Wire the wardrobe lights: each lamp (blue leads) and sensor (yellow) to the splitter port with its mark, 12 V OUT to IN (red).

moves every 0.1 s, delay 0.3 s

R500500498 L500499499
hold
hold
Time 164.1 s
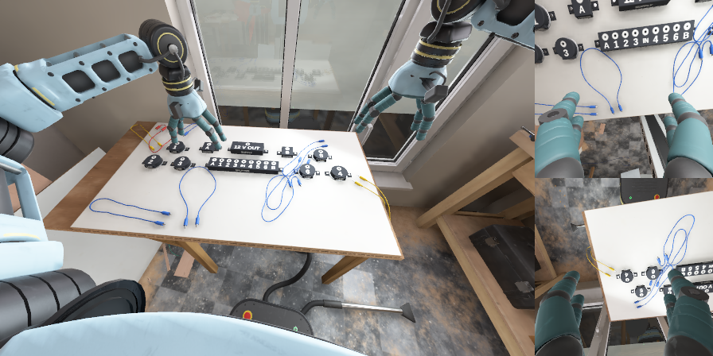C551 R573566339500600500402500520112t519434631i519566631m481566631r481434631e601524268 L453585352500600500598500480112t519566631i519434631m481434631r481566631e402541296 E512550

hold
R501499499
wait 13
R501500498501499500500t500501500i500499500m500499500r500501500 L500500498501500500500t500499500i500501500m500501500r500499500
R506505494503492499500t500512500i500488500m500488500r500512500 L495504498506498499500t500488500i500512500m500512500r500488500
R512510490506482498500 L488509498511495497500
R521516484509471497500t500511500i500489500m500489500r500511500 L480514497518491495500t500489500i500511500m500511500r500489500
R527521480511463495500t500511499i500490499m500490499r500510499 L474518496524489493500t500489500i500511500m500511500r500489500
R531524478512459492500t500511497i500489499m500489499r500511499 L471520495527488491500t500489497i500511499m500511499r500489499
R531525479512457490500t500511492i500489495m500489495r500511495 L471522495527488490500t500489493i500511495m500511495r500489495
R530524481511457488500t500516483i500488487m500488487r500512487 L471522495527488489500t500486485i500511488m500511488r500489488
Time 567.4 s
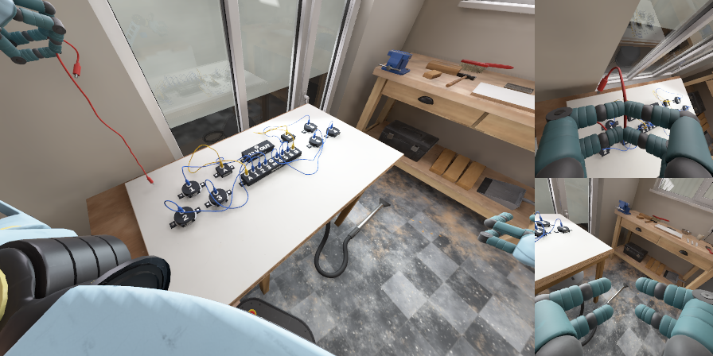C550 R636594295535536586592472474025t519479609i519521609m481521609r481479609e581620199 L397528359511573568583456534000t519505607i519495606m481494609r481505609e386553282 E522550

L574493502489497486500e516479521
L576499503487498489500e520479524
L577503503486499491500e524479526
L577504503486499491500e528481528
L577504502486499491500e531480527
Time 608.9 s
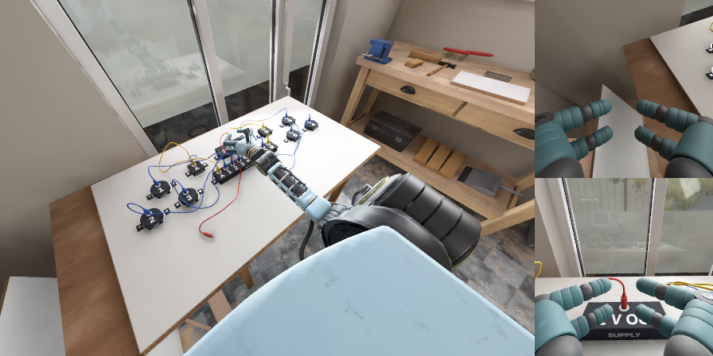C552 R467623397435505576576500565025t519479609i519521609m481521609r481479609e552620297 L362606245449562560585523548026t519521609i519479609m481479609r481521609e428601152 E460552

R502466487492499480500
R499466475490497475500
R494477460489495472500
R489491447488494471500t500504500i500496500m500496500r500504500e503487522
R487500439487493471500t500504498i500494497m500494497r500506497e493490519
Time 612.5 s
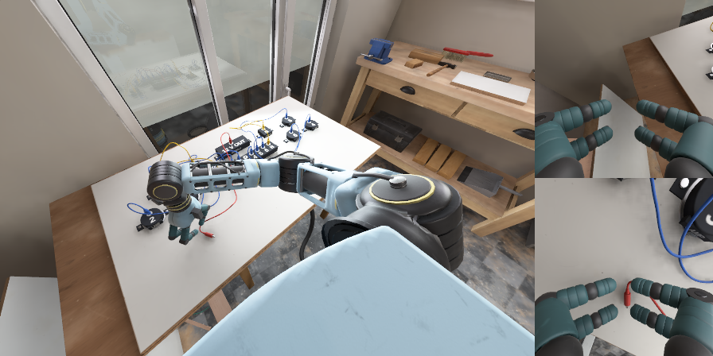C552 R447638303498600492530509595015t519484609i519515609m481515609r481485609e522595324 L362606245449562560585523548026t519521609i519479609m481479609r481521609e428601152 E460552

R503511501t500504498i500495497m500495497r500505497
R503516501t500504500i500496500m500497500r500504500
R502518500t500504497i500494496m500494496r500506496
R502517500t500499501i500501501m500501501r500499501
R501516500500500501500t500500501i500501502m500500502r500499502
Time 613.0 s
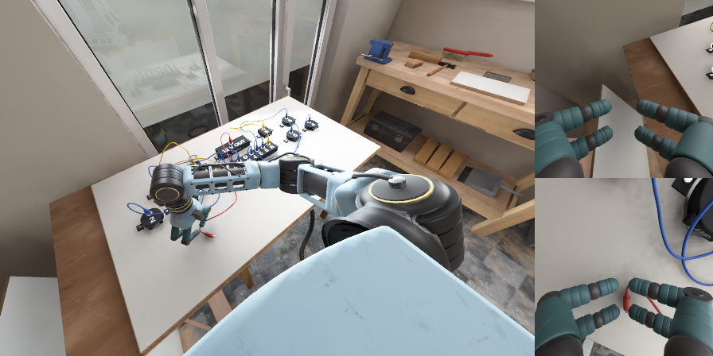C552 R447641303498600492531508595007t519488608i519512607m481512608r481488608e522596323 L362606245449562560585523548026t519521609i519479609m481479609r481521609e428601152 E460552

R501512500t500499502
R501510500m500501501
R502509499
R502508500
R501506500
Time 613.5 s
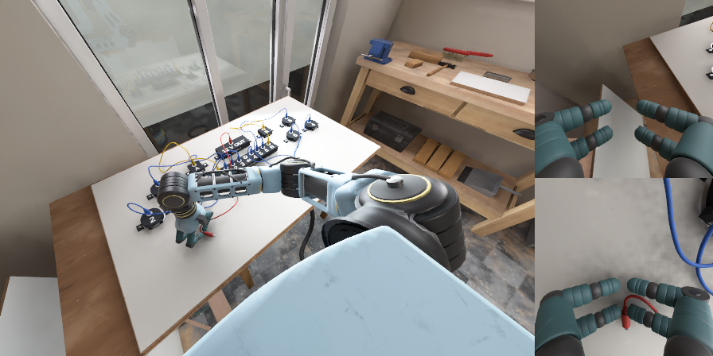C552 R447648303498600492531509595006t519489609i519511609m481511609r481489609e523598322 L362606245449562560585523548026t519521609i519479609m481479609r481521609e428601152 E460552

Rt500505500i500496501m500496501r500505500
hold
Rt500505500
R502505500t500504500i500496501m500502501r500499500
Rt500505500i500496501r500499500
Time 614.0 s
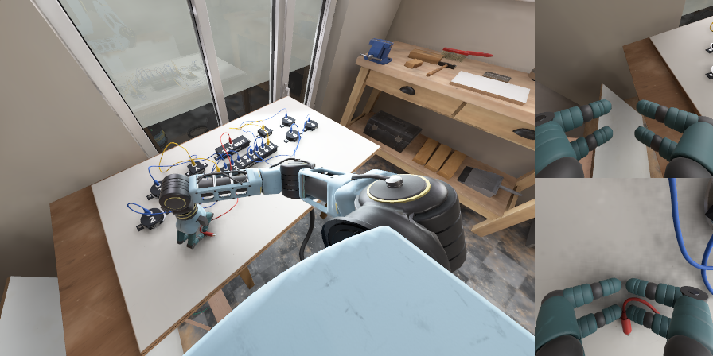C552 R446649304497600492531509595001t519491609i519509608m481509608r481490609e523598322 L362606245449562560585523548026t519521609i519479609m481479609r481521609e428601152 E460552

Ri500496501m500502501
R502505501t500505501i500496501
Rt500505500
Ri500495500
Rt500501499i500499499
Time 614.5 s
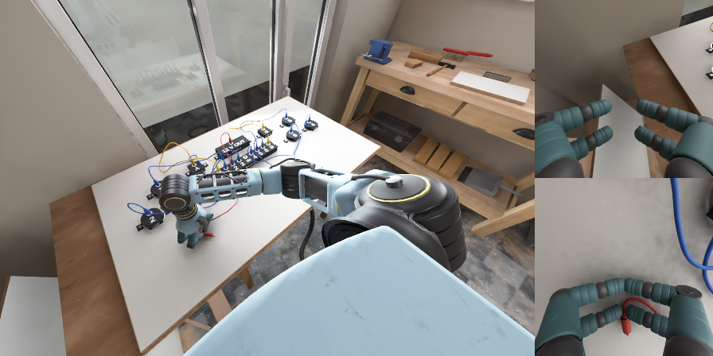C552 R446649304497600492531509595000t519495609i519506609m481510608r481490609e523598322 L362606245449562560585523548026t519521609i519479609m481479609r481521609e427601152 E460552

Rt500506495i500492494m500493495r500508495
Rt500510491i500485487m500486489r500515488
Rt500514488i500481482m500482484r500518483
R502502501t500512490i500482485m500485487r500516486
R502500500t500510492i500485488m500488490r500513489
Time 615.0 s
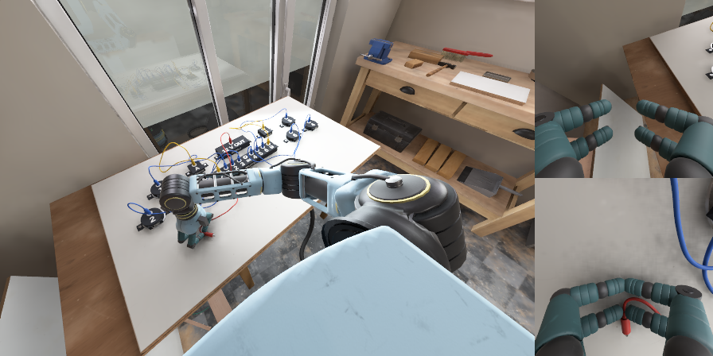C552 R447649304497600492530509595000t519496608i519506608m481508607r481493607e524598322 L362606245449562560585523548026t519521609i519479609m481479609r481521609e428601152 E460552

R502498500t500509494i500487490m500491493r500509492
R502497500t500507496i500490493m500494496r500507495
R501494500t500505497i500493496m500496498r500504497
R501490500t500504498i500495497m500499499r500501499
R501485500t500503499i500496498m500499500r500500499
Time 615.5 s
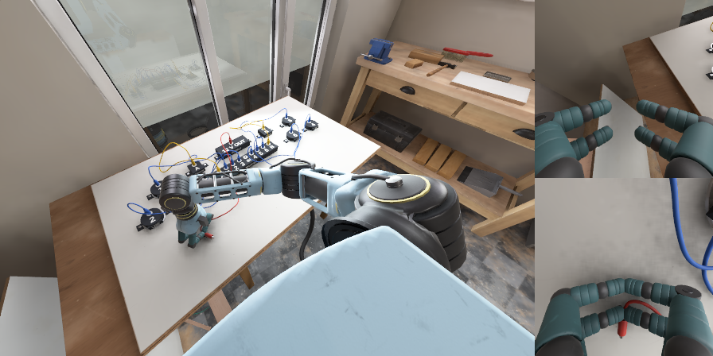C552 R447649303497600492531509595000t519496608i519506608m481506606r481494607e524598322 L362606245449562560585523548026t519521609i519479609m481479609r481521609e428601152 E460552

R501481500t500504498m500499499r500501499
R501478500i500494496e496490506
R501477500t500505497m500498499r500503499
R501483500t500505496i500493495m500497498r500503498
Rt500506496i500492495r500504498
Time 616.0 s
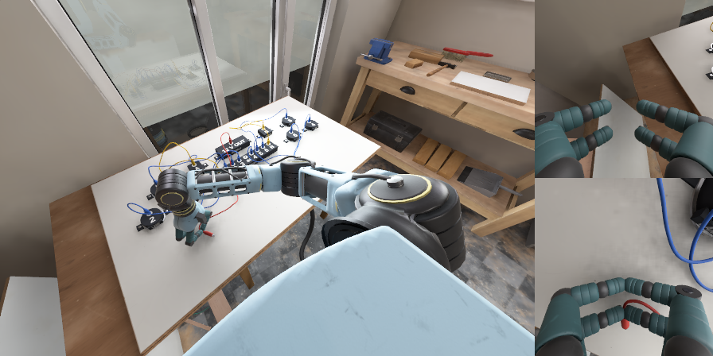C552 R447642303497600492531509595000t519496610i519507609m481507607r481493607e523596323 L362606245449562560585523548026t519521609i519479609m481479609r481521609e428601152 E460552

Ri500491494m500496497r500504497
Rt500506495m500495496r500505496
Rt500507495i500490493m500494496
Rr500506496
Rt500507494i500489492m500493495r500507495
Rt500508494i500488491
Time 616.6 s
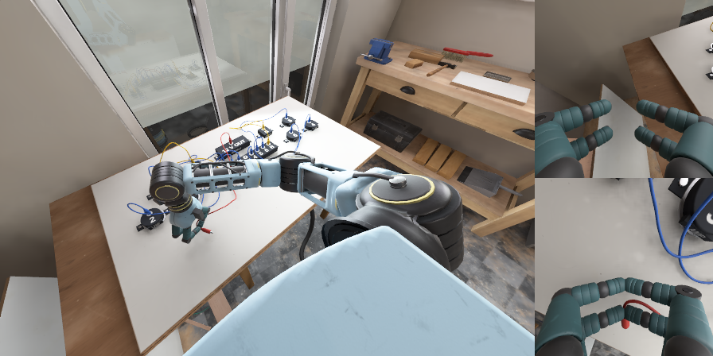C552 R447638303497600492531509595000t519496609i519507609m481507607r481494607e522595324 L362606245449562560585523548026t519521609i519479609m481479609r481521609e428601152 E460552

Rm500493494r500507494
R502502500t500508493i500487490m500492494r500508494
R502511500t500509493m500491493r500508493
R502519500i500486489r500509493
R501522500t500509492m500490492r500510492
R501520499t500510492i500485488
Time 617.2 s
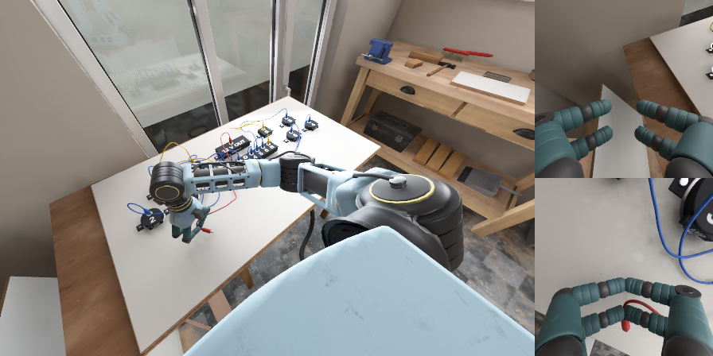C552 R447639303497600492531509595000t519496609i519506609m481506607r481494607e523595324 L362606245449562560585523548026t519521609i519479609m481479609r481521609e428601152 E460552

R501516499i500485487m500489491r500510491
R501512500t500510492r500511491
R501508500t500511491i500484486m500488490r500511490
Rt500510491m500489490
Rt500505495i500490492m500494495r500506495
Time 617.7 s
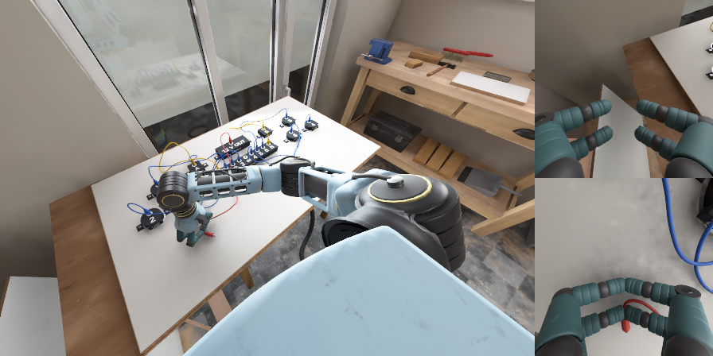C552 R447647303498600492531509595000t519496609i519506609m481506607r481494607e523598322 L362606245449562560585523548026t519521609i519479609m481479609r481521609e428601152 E460552

Rt500496499i500500498m500502500r500498500
Rt500492500i500506500m500506502r500494502
Rt500493500m500507502r500493502
Rm500507503
Rt500497500i500504501r500497501
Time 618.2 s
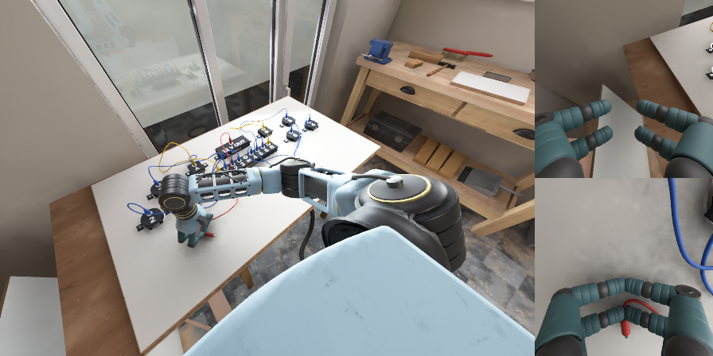C552 R447649303498600492531509595000t519495609i519506609m481506607r481494607e523598322 L362606245449562560585523548026t519521609i519479609m481479609r481521609e428601152 E460552

Rt500499500i500504502
Rm500503502
hold
R503501500i500501501m500501501r500501500
R507500499t500502499i500497499m500497499r500503498
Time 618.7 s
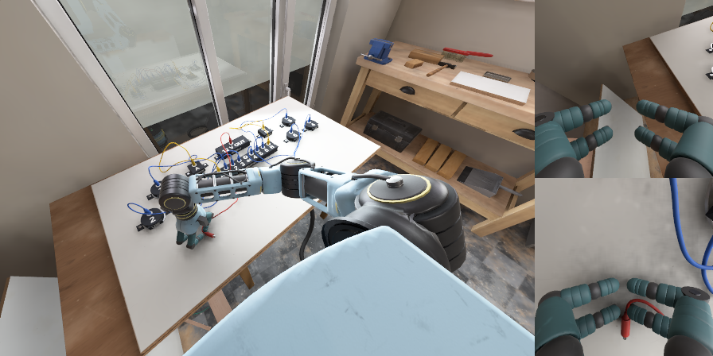C552 R447649303497600492531509595008t519487609i519511608m481512608r481488609e523598322 L362606245449562560585523548026t519521609i519479609m481479609r481521609e428601152 E460552

R509501498t500504497i500494497m500494497r500506496
R507503498t500505497i500493496m500493496r500507496
R503505499t500499501i500502502m500502502r500499502
Ri500504503r500497503
Rm500505504r500496503
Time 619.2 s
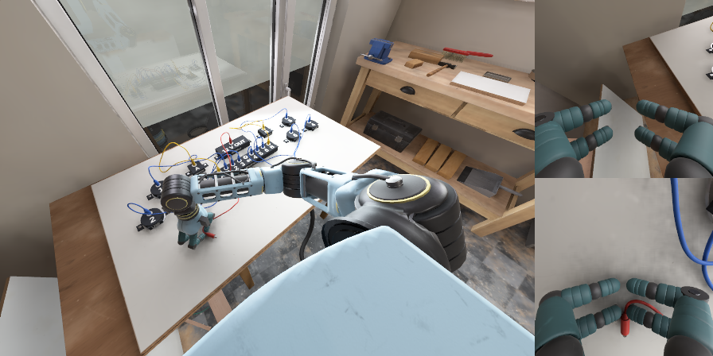C552 R449649303497600492531509595002t519490607i519508607m481509607r481491607e525598322 L362606245449562560585523548026t519521609i519479609m481479609r481521609e428601152 E460552

Rt500503502i500498503m500503503r500497502
Rr500498502
hold
Rt500504501i500497502
Rt500504501i500496501
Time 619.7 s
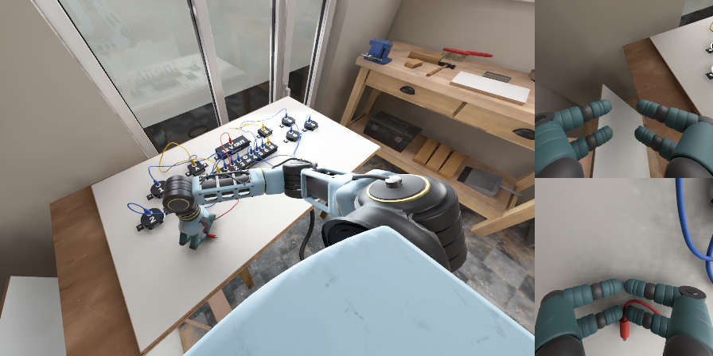C552 R449649303497600492531509595001t519490608i519508607m481509607r481490607e525599323 L362606245449562560585523548026t519521609i519479609m481479609r481521609e428601152 E460552

Rt500504501i500496501
Rt500505501i500496501
Rt500505500i500495500
Rt500505500i500495500
Rt500501499i500499499m500499500r500501500
Rt500507494i500490492m500491494r500509493
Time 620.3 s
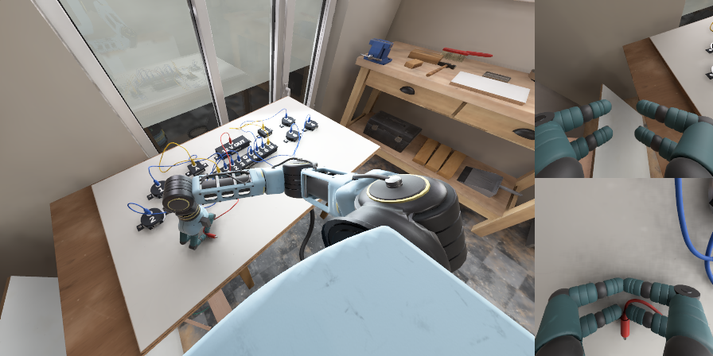C552 R448649303496600492531509595000t519494610i519506609m481510608r481489609e525599323 L362606245449562560585523548026t519521609i519479609m481479609r481521609e427601152 E460552

Rt500511489i500484485m500484487r500516486
Rt500514487i500481481m500483484r500518483
R502501501t500513489i500482483m500486487r500515487
R501499500
R501498500t500512490i500482484
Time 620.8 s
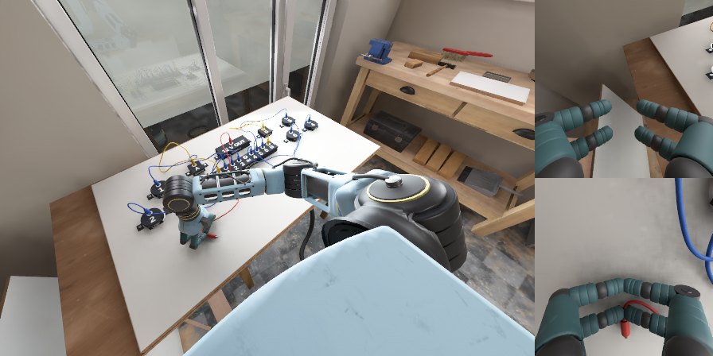C552 R448649303497600492531509595000t519495608i519505608m481506606r481493606e525599323 L362606245449562560585523548026t519521609i519479609m481479609r481521609e428601152 E460552

R501496500t500511492i500484487m500489491r500512490
R501493500t500509494i500487490m500491493r500509493
R501489500t500508495i500489492m500493495r500507495
R501484500t500506496i500491494m500496497r500504497
R501480500t500504498i500494497m500499499r500501499
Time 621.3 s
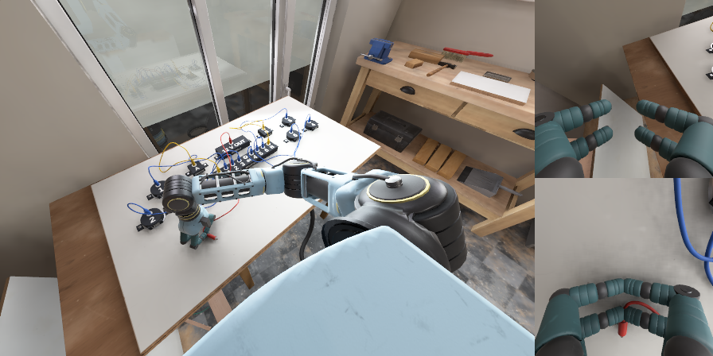C552 R449649303497600492531509595000t519495608i519505608m481506606r481494606e525598322 L362606245449562560585523548026t519521609i519479609m481479609r481521609e428601152 E460552

R501477500t500503499i500496498m500500501r500500499
R502478500
R501485500t500504497i500494496m500499499r500501499
Rt500505496r500502499
Ri500493495m500498498
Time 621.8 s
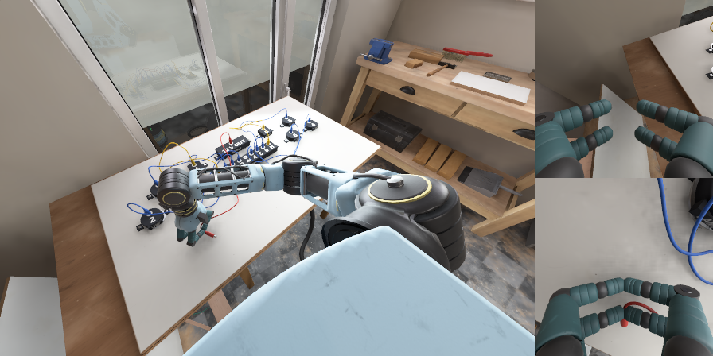C552 R449641303497600492531509595000t519494610i519506609m481507607r481493607e524596324 L362606245449562560585523548026t519521609i519479609m481479609r481521609e428601152 E460552

Rt500506496i500492494m500497498r500503498
hold
Rt500502498i500497498m500501501r500499501
Ri500498498m500502501r500498501
Rt500501499i500499498r500498501
Rt500497499i500502499m500503501r500497501
Rt500491499i500508499m500506501r500494501
Rt500489500i500510500m500507501r500493502
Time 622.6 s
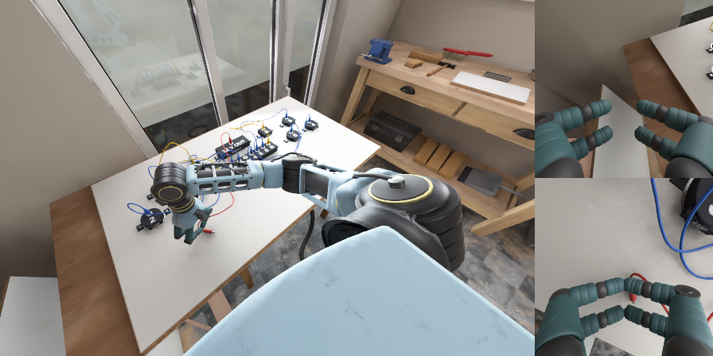C552 R449638303497600492531509595000t519494609i519507609m481508608r481492607e524596324 L362606245449562560585523548026t519521609i519479609m481479609r481521609e428601152 E460552

hold
hold
Rt500499500
Rr500499500
Rt500501500i500499500
Ri500499500
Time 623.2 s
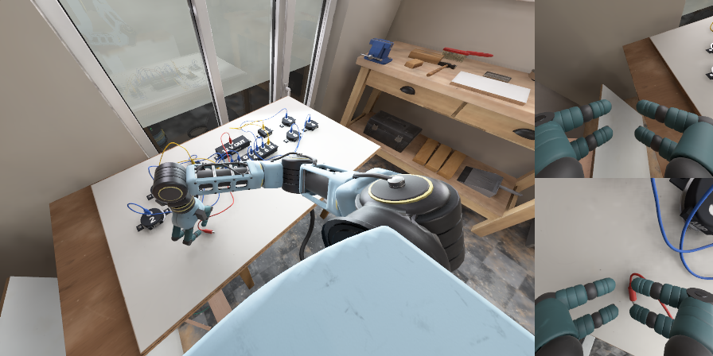C552 R449638303497600492531509595016t519484609i519516609m481515609r481484609e524596324 L362606245449562560585523548026t519521609i519479609m481479609r481521609e428601152 E460552

Rt500501500
Rt500501500
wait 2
R497505503500492500500t500501500i500499500r500501500
R493511506500485500500t500504497i500494496m500494496r500506496
R494515506500486500500t500504500i500495500m500496500r500504500
R497517504t500505497i500493496m500493496r500507496
R500517501t500501502i500499502m500499502r500501502
R501516500t500504498i500494497m500494497r500506497
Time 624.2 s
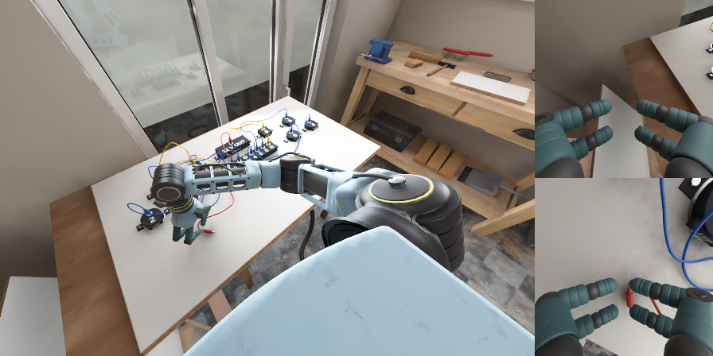C552 R447641304499600491518509598008t519487608i519512607m481512607r481488608e522595324 L362606245449562560585523548026t519521609i519479609m481479609r481521609e428601152 E460552

R502512500t500499501i500502502m500502502r500498502e501501500
R502510500t500499501m500502502
R502508500
R501508500t500504501i500496501m500496501r500504501
R501506500i500496501m500496501r500504501
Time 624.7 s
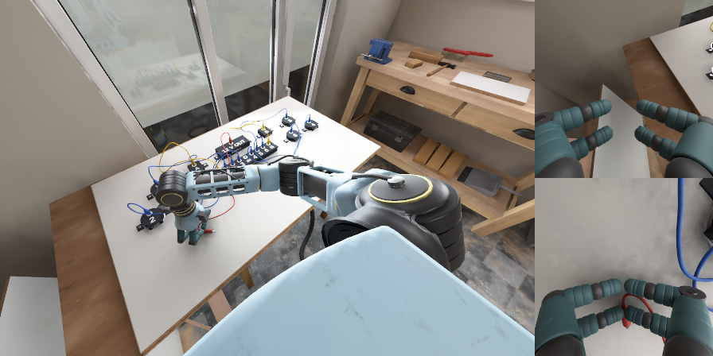C552 R446648305499600491517509598004t519490608i519510608m481510608r481490608e522596323 L362606245449562560585523548026t519521609i519479609m481479609r481521609e428601152 E460552

Rt500505500m500499501r500500501
Rt500505500i500496501m500502501r500499500
Ri500496501
Rt500504500
Rt500505501i500496501
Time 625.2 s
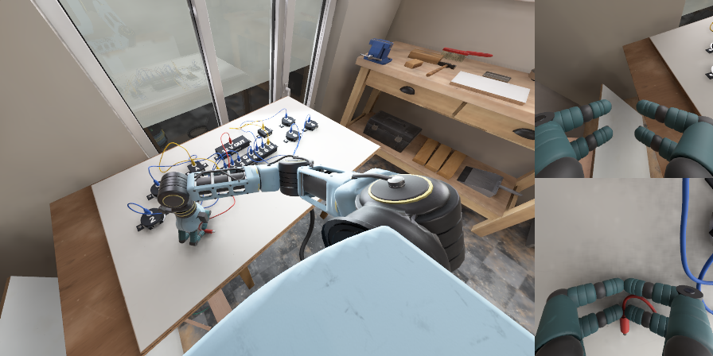C552 R446649305499600492517509598000t519493609i519507608m481508608r481491609e522597323 L362606245449562560585523548026t519521609i519479609m481479609r481521609e428601152 E460552

Rt500505500
hold
Rt500503499i500499499
Rt500505495i500492494m500493495r500508495
Rt500510491i500485487m500486489r500515488
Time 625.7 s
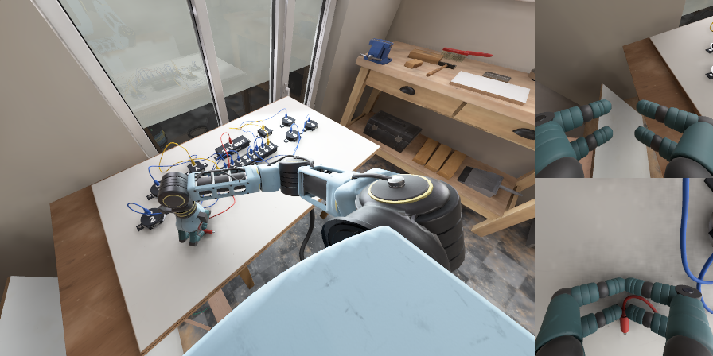C552 R446649305498600492516509598000t519496610i519507609m481510608r481490609e522597323 L362606245449562560585523548026t519521609i519479609m481479609r481521609e427601152 E460552

R502505501t500513488i500481482m500482484r500518483
R502502500t500512491i500482485m500485487r500515486
R502500500t500510493i500485488m500489491r500511491
R502498500
R502497500t500510492m500488490r500512490
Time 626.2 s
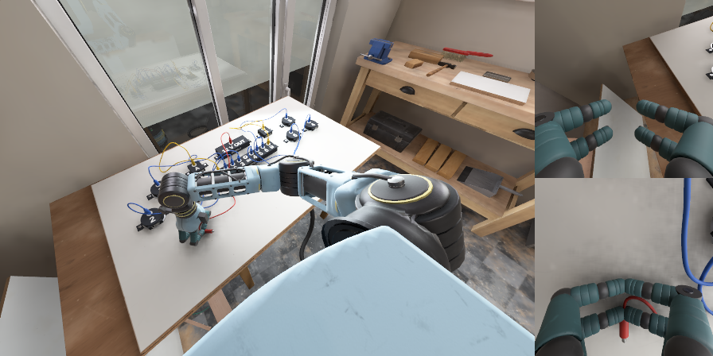C552 R446649305498600492516509598000t519496607i519506607m481506606r481494606e522597323 L362606245449562560585523548026t519521609i519479609m481479609r481521609e428601152 E460552

R502494500t500511491i500484486
R501490500m500487489r500513489
R501485500t500511490i500483485m500487488r500513488
R501481500t500512490m500486488r500514488
R501478500i500482484m500486487r500514487
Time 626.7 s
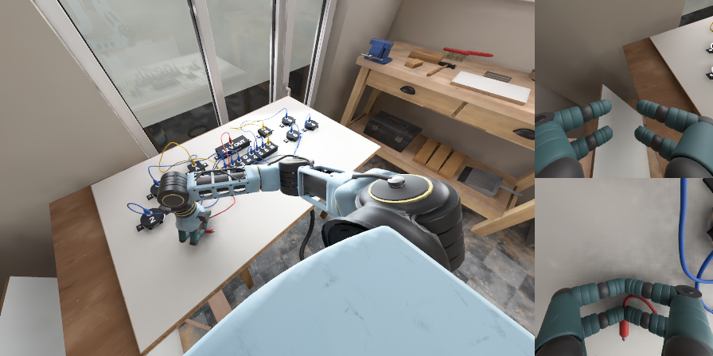C552 R447648305499600491517509598000t519496608i519506608m481506606r481494606e523596323 L362606245449562560585523548026t519521609i519479609m481479609r481521609e428601152 E460552

R501477500t500512489i500482483m500485486r500515486
R501483500
hold
hold
hold
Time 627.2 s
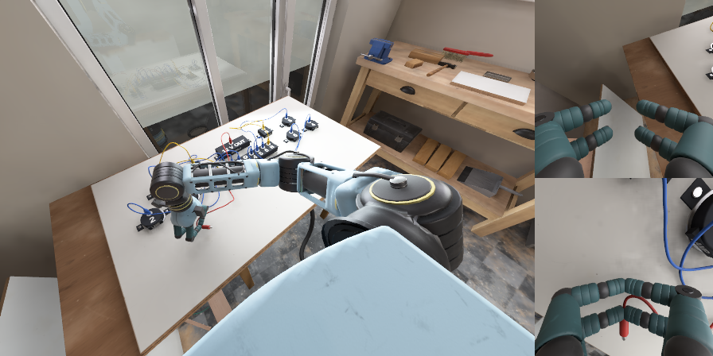C552 R446639305499600492517509598000t519497608i519506608m481506606r481494607e522594324 L362606245449562560585523548026t519521609i519479609m481479609r481521609e428601152 E460552

R502495500502491502500
R502489499505482504500
R503481499508470507500
R504476499510463508500
R505474499512458507500e505480514
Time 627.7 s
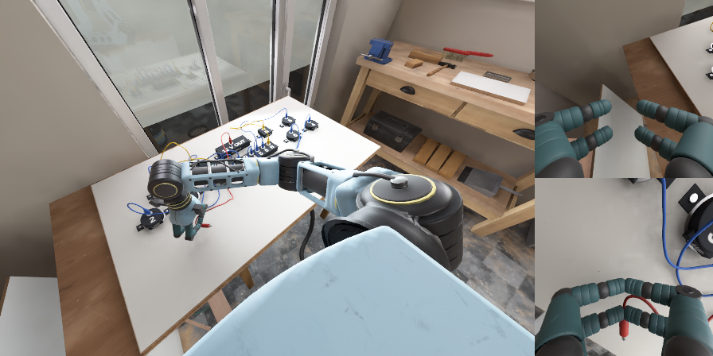C552 R446637305497600494507507600000t519497608i519506608m481506606r481494607e522593325 L362606245449562560585523548026t519521609i519479609m481479609r481521609e428601152 E460552

R506474500514456506500
R506475500516456504500
R507476501516456503500
R509480505517457502500
R512484509518457501500
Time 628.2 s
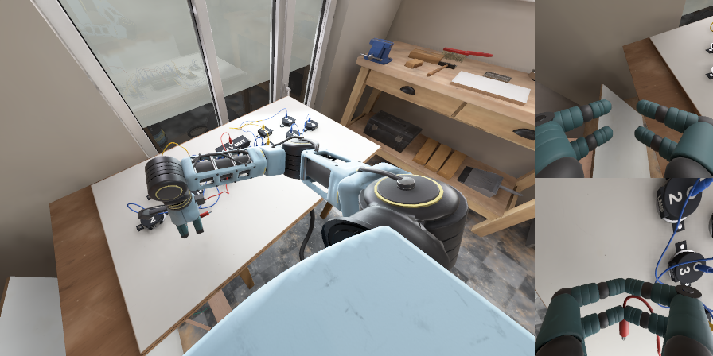C552 R448626305486599508447486584000t519497608i519506608m481506606r481494607e524585331 L362606245449562560585523548026t519521609i519479609m481479609r481521609e428601152 E460552

R515491515520458499500
R517497519521458497500
R517500522521459496500
R517501524522459495500e530482510
R516502527523460494500e529481508
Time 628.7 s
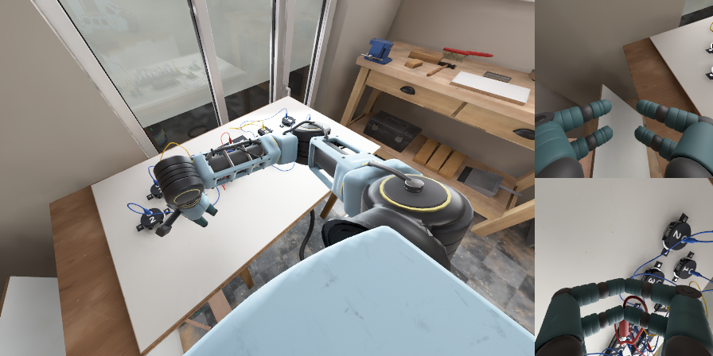C552 R452620309475594522411469533000t519497608i519506608m481506606r481494607e529579335 L362606245450562560585523548026t519521609i519479609m481479609r481521609e428601152 E460552

R515502529525461492500
R513501530526462491500
R511500531526463490500
R512500533527464489500
R513500533528465488500
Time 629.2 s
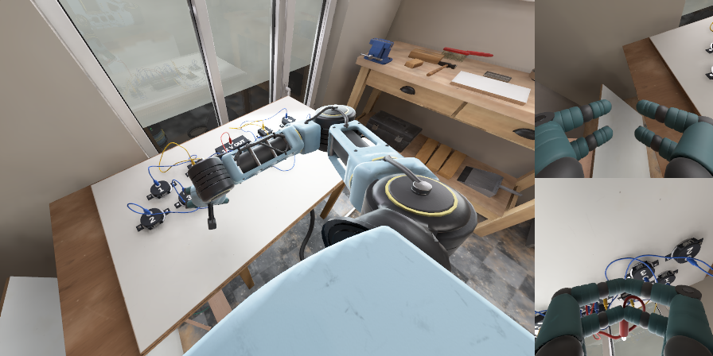C552 R458620321465586536409478464000t519497608i519506608m481506606r481494607e542571339 L362606245449562560585523548026t519521609i519479609m481479609r481521609e428601152 E460552

R514499533529466487500
R515498532530467486500
R515496532531468485500
R515496532531469484500
R514495532532470483500e522489494
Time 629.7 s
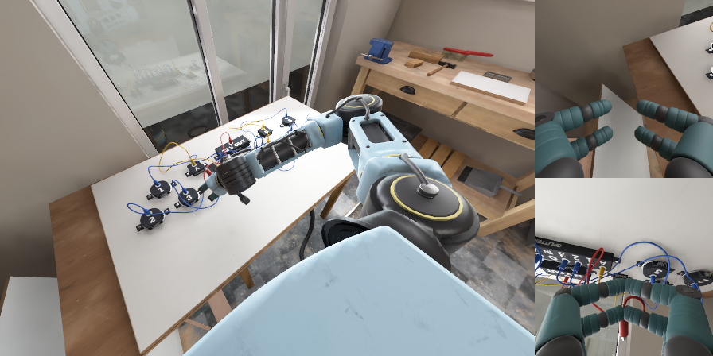C552 R463620337455574550448523418000t519497608i519506608m481506606r481494607e557565339 L362606245449562560585523548026t519521609i519479609m481479609r481521609e428601152 E460552

R513494531533472482500
R513493530534473481500
R513493528534475480500
R514492526535476479500
R514491524535478479500
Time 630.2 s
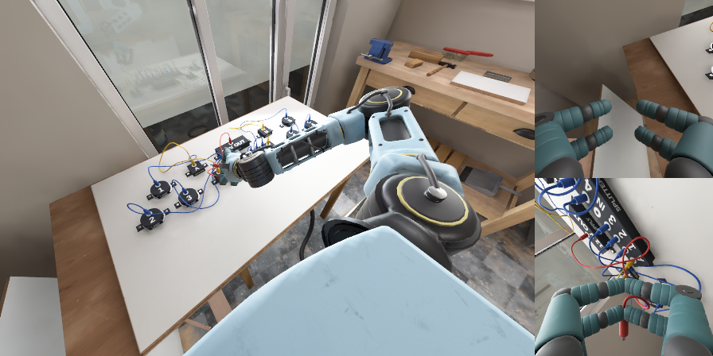C552 R468618351447561559493566426000t519497608i519506608m481506606r481494607e567561337 L362606245449562560585523548026t519521609i519479609m481479609r481521609e428601152 E460552

R514491522536479478500
R513491521536481478500
R511491521537482477500
R509492520537484477500
R508492520537485476500
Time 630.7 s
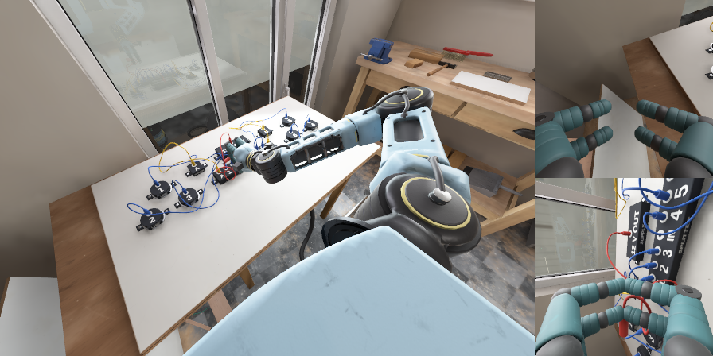C552 R474613364441542569543589482000t519497608i519506608m481506606r481494607e576559333 L362606245449562560585523548026t519521609i519479609m481479609r481521609e428601152 E460552

R508492520537487475500
R508492520538489475500
R508493519538491475500e503505498
R507494519538492475500
R506498518537494475500
